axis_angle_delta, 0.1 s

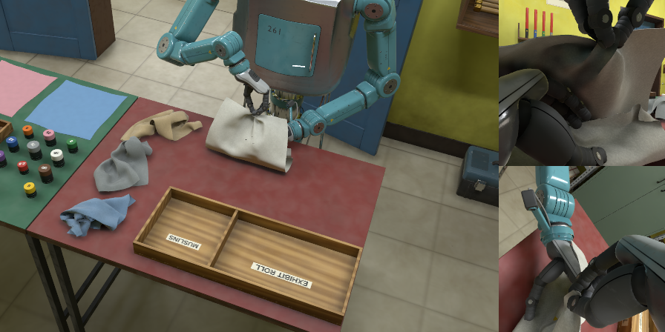R 320 -43 914, 20 -1 -98, 5 100 0, 0, tips 15 43 122, 21 57 125, 4 52 122. L 357 -39 811, 24 -83 -50, -86 5 -50, 37, tips 15 -21 124, 21 -73 125, 4 -73 125. Base. Camera 1647 282 2025, -69 -17 -70, -29 95 6

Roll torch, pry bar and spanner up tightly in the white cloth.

right position: -0.3 0.1 -0.1; rotation: 0.74 -0.08 0.66 0.1; thumb: 0.2 1.3 -0.6; index: 0.0 -1.2 -0.4; middle: 0.0 0.0 0.0
left position: 0.1 0.0 0.0; rotation: -0.16 0.94 -0.30 0.1; gripper: 3.7; thumb: 0.0 0.0 0.0; index: 0.0 0.1 0.0; middle: 0.0 0.0 0.0
